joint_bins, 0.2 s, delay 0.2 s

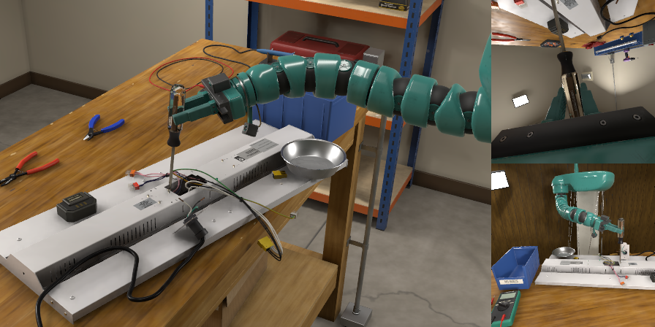R joints -42 28 -3 3 65 -16 -71, 562 579 226, -4 97 -24, -100 -6 -5, 25. Torso joints 701. Camera -632 850 808, 82 -29 -49, -31 -95 3

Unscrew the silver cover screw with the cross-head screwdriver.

130 125 119 135 73 134 192 1 128
